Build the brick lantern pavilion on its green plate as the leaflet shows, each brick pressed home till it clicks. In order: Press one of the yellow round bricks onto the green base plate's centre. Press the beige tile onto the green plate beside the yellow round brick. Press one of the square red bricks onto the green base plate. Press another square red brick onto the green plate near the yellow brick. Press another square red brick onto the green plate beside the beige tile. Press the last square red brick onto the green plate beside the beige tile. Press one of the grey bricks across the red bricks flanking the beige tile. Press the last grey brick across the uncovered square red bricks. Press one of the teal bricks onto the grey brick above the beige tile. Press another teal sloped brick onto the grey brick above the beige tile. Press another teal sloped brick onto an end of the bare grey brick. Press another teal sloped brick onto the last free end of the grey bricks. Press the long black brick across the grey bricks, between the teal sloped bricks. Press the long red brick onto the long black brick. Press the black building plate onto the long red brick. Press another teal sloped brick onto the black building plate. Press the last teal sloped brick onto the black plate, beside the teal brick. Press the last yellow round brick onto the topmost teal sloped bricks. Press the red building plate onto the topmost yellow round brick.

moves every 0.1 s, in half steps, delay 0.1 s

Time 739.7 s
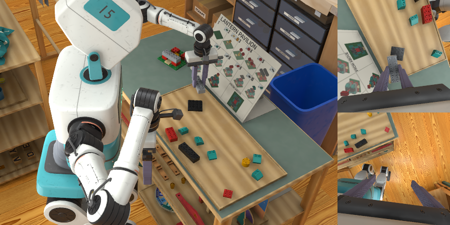C544 R494774470500600500502500400128e473737405 L543827626500600500403500474030e480761663

L465500600500480500500
L465500600501480502500
L463500601501480502500
L464500603503480501500
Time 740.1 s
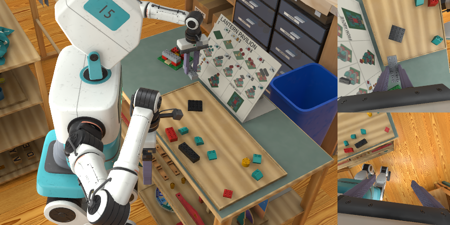C544 R494774470500600500502500400128e473737405 L535827648500600499409500459030e464761669

L464500603502480499500
L466500602500482500500
L469500603500482500500
L474500604503480501500
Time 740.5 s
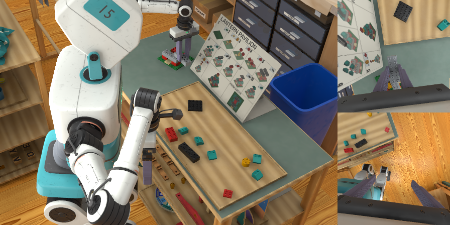C544 R494774470500600500502500400128e473737405 L527827671500600499416500446030e453761672

L479500606503480501500
L493500605502480499500
L508506599502482499500
L516520576503484501500
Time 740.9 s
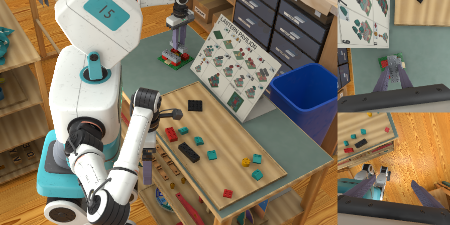C544 R494774470500600500502500400128e473737405 L524827694500600499425500434030e451761672

L517532550503488501500
L512532525502492499500
L507524508502496499500
L503516501
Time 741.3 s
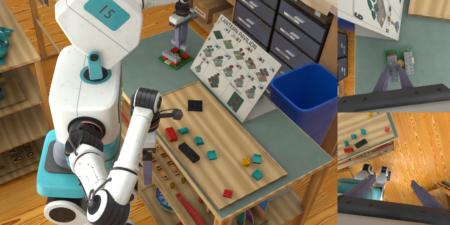C544 R494774470500600500502500400128e473737405 L527833704500600499431499428030e459762670

L501512497
L499508498
L500504500
hold
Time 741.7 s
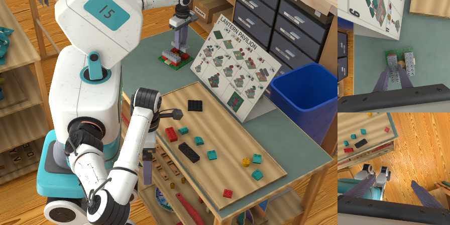C544 R494774470500600500502500400128e473737405 L527836704500600500431500428030e459763670

hold
hold
L500516500
L500530500
L501528502e504498500
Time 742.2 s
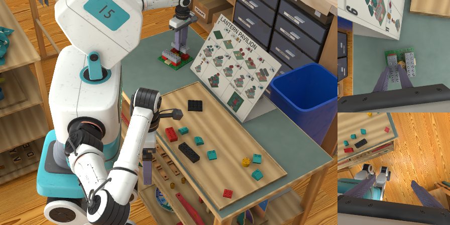C544 R494774470500600500502500400128e473737405 L527838704500600500431500428030e460763670

L502520499
L502512499
L500510500
L500506500
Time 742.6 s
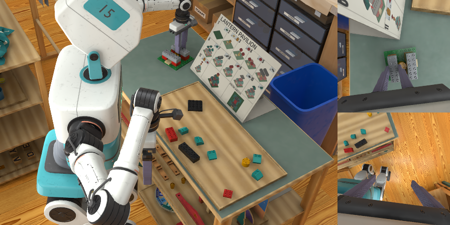C544 R494774470500600500502500400128e473737405 L527842704500600500431500428030e461763670

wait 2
L500518500
L500528500
L500532500
hold
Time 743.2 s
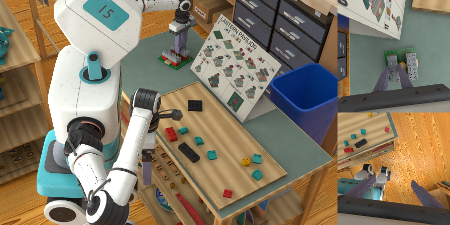C544 R493774470500600500502500400128e472736405 L527842704501600500431501428030e461764670

L500516500
L500506500
L500502500
hold
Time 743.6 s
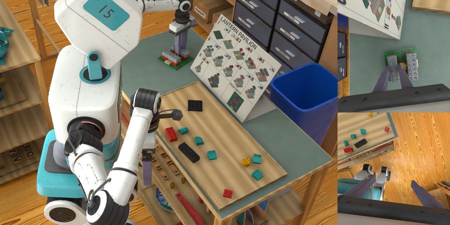C544 R494774470500600500502500400128e472737405 L527843704501600500431500428030e461764670

hold
L500502500500500500510
L500502500500500500509
hold
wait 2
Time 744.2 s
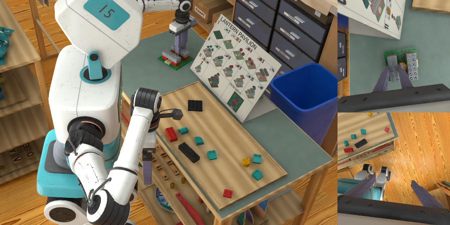C544 R494774470500600500502500400128e473737405 L527843704501600500431500428032e460764670

hold
L500498500
L500490500
L499476498
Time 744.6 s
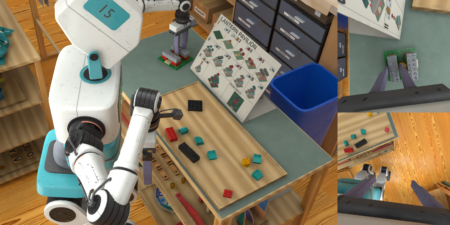C544 R494774470500600500502500400128e473737405 L527843704500600500431500428039e460764670

L496452484500502500500
L488438467501506502503
L484454435500508500500
L484480408500508500505
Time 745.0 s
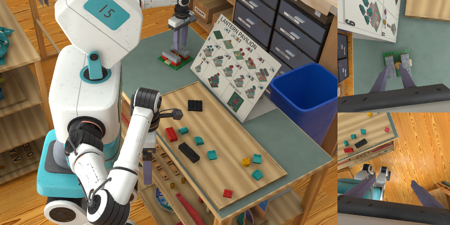C544 R494774470500600500502500400128e473736405 L525832698501600500429501430039e456762671

L493496394498510501500
L504502390498510501500
L514502391498510501500
L519500391497510502504
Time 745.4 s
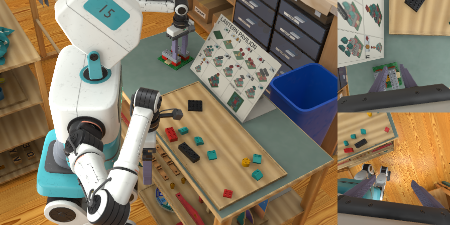C544 R494774470500600500502500400128e473736405 L525831675501600501424501435044e449761672

L520502390497510502500
L523502390498510501500
Re498500501 L524500392498510501500e551500492
L525500394498512501503
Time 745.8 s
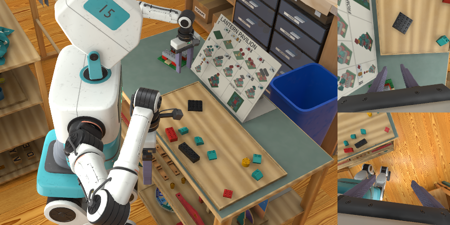C544 R494774470500600500502500400128e473736405 L530831651500600500419500441048e455762671

L525500394500512500500
L524502392498510501500
L524500392497510499500
L525500394497510499504e571498471
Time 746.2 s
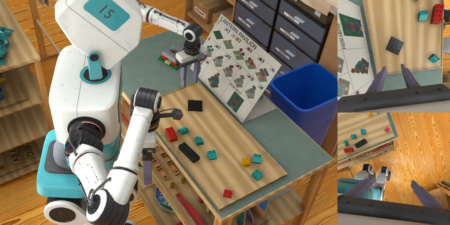C544 R494774470500600500502500400128e472736405 L535831628500600500414500448051e469762668

L525500394500510500500
L525500394500510500500
L522502393498510501500
L523500395497510499500
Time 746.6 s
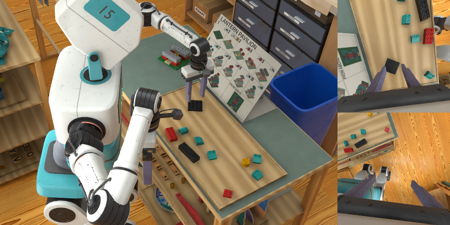C544 R494774470500600500502500400128e472737405 L540831604500600501411500455055e486762659

L525500394499510498500
L527500393499510498500e570498428
L524500392500510500500e565492424
L525500394499510498500
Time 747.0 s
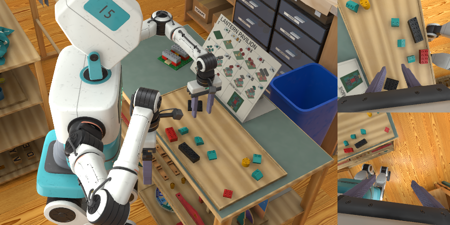C544 R494774470500600500502500400128e472736405 L546831580500600500407500462055e503763645

L525502394499510498500
L525502394497510499500
L523508395498510501500
L523514399499510498500
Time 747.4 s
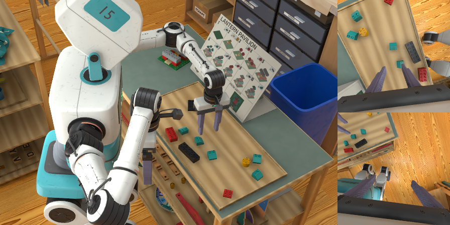C544 R494774470500600500502500400128e472737405 L551832557499600500405499469055e515763625

L518522418499508498500
L513528442499506498500e511510446
L509528472499504498500e506508469
L505522493
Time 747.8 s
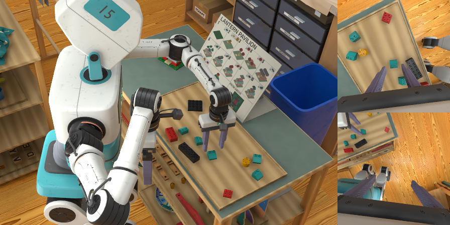C544 R494774470500600500502500400128e472737405 L555836540499600500403500475055e520766608

L500514500
L500508500
L500506500
hold
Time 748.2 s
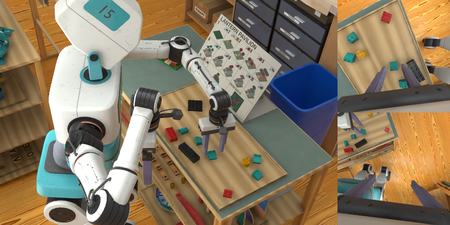C544 R494774470500600500502500400128e472737405 L555839540500600500403500475055e520767607

hold
hold
L500516500500502500490
L499530498
L499528498500502500500
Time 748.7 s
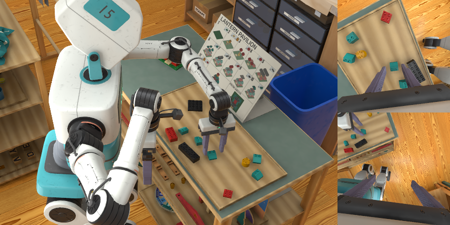C544 R494774470500600500502500400128e472737405 L555841540500600500403500476055e520768607

L500518500
L500512500500500500493
L500508500
hold
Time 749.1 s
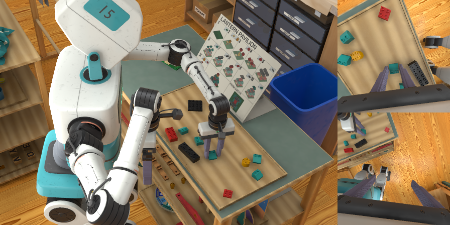C544 R494774470500600500502500400128e472737405 L555846540500600500403500476038e520771606

hold
L500500500500500500462
hold
hold
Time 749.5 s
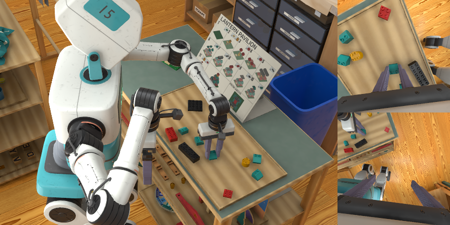C544 R494774470500600500502500400128e472737405 L555846540500600500403500476030e520771606

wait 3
L500490500
L500474500
L498446508500498500500
L494428522500494500500
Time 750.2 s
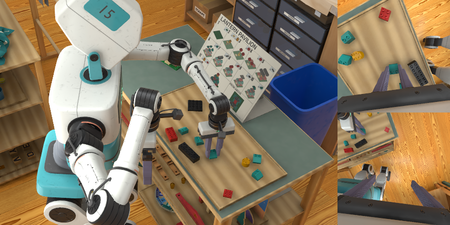C544 R494774470500600500502500400128e472737405 L555843540500600500403500476030e520770606

L488430553500492500500e490460556
L482448582501490502500e482464577
L477468598501488502500
L476482603501488502500
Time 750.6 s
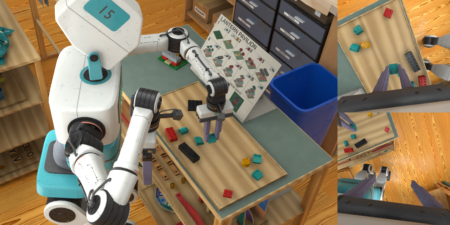C544 R494774470500600500502500400128e472737405 L553829551501600500404501471030e518762618

L477490605501490502500
L475496606501490502500
L475500606501488502500
L475500606501488502500
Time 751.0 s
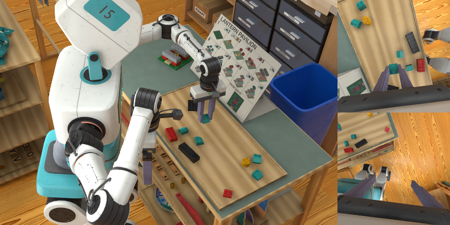C544 R494774470500600500502500400128e472737405 L547827574501600500407501463030e508761638

L477500605501488502500e435494571
L477500605501490502500e430492567
L477500605500490500500
L475502606501488502500
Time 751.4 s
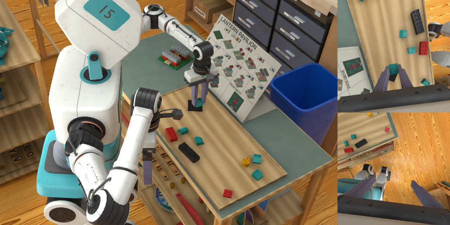C544 R494774470500600500502500400128e472737405 L542826597500600500411500455030e493761655

L474500604501488502500
L476500603501488502500
L477500605502488499500
L477500605502490499500
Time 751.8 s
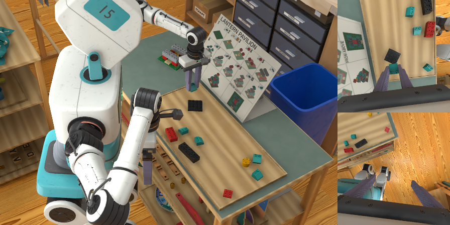C544 R494774470500600500502500400128e472737405 L536826621500600499415500447030e476761665

L477500605500490500500
L477500605501488502500
L477500605503488501500
L476502603502490499500
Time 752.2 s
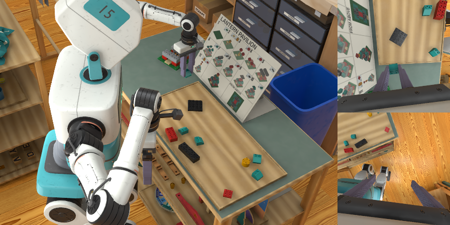C544 R494774470500600500502500400128e472737405 L531826644500600499420499440030e460761670

L476502603500488500500
L477502605501488502500
L477508605503490501500
L477512601502490499500
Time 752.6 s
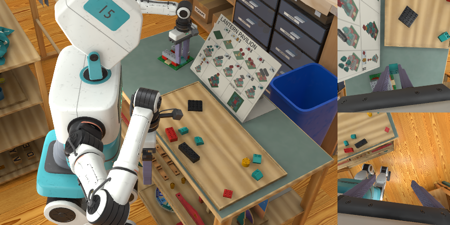C544 R494774470500600500502500400128e472737405 L526827667500600499426499433030e451761672

L480518583502490499500
L486524561502492499500
L494524533
L498520513502498499500
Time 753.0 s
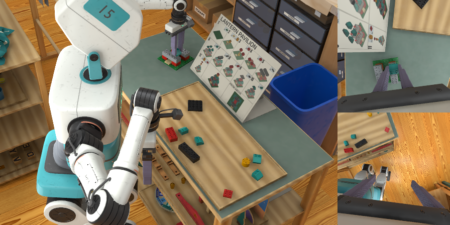C544 R494774470500600500502500400128e472737405 L521831685500600499430499428030e448761672

L500516500
L502512499
L500508500
L499506498
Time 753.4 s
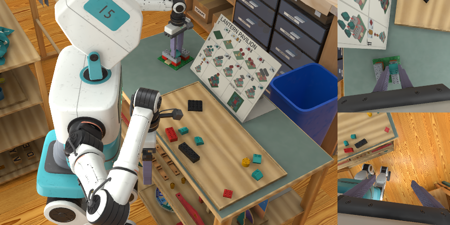C544 R494774470500600500502500400128e472737405 L521835687500600500431500428030e448761672

hold
hold
hold
L500506500
L502510499
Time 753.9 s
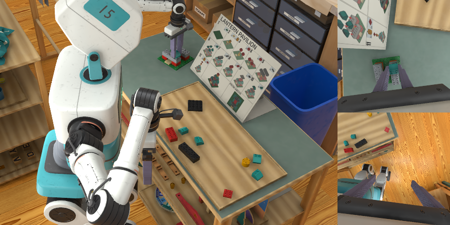C544 R494774470500600500502500400128e472737405 L521835687500600500431500428030e447761672

L502512499
L500510500
hold
hold
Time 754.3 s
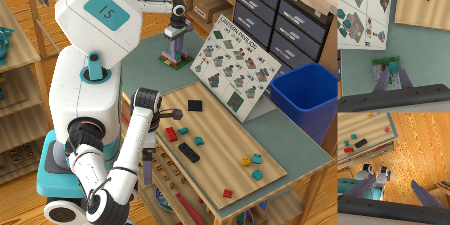C544 R494774470500600500502500400128e472737405 L521837687501600500431501428030e448761672

hold
L500514500
L500520500
L500520500
L498518501
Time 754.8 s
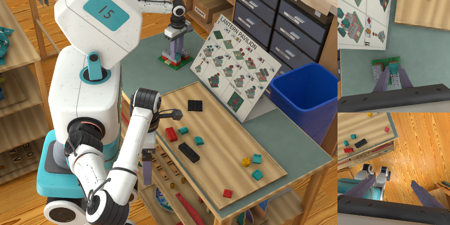C544 R494774470500600500502500400128e472737405 L521838687501600500431501428030e448761672

L498510501
L498504501
L500502500
hold
hold
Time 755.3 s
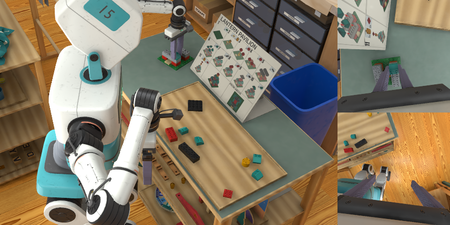C544 R494774470500600500502500400128e472737405 L521838687500600500431500428030e448761672

L498502501500500500510
L498502501500500500509
hold
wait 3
L502492499
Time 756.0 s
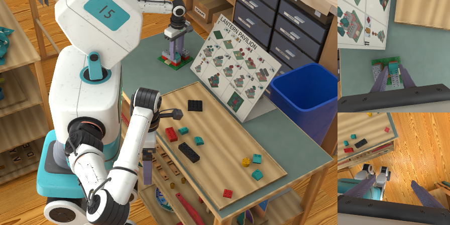C544 R494774470500600500502500400128e472737405 L521838687500600500431500428039e448761672

L502482499
L502468487
L502452467500502500503
L504454438500506500504
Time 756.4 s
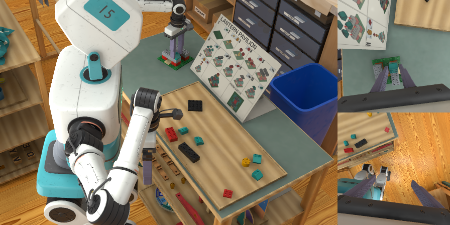C544 R494774470500600500502500400128e472737405 L521834686500600500431500428039e447761672

L504470413499508503500
L506484400499508503507
L506492398500506500500
L505498396498506501500
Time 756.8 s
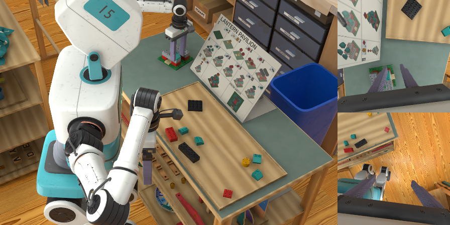C544 R494774470500600500502500400128e472737405 L522827668500600501427500431046e447761672

L505500396498508501500
L507500395498508501505
L505500396498508501500
L505502396498508501500
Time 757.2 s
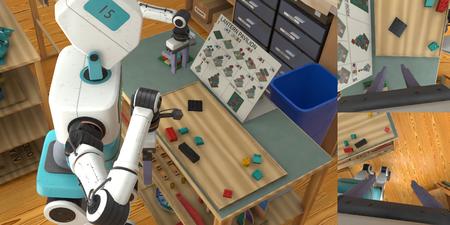C544 R494774470500600500502500400128e472737405 L524826645500600501424501435051e453762671

L505502396497506499500e554502490
L505500396497506499504
L505498396498508501500
L505500396498508501500
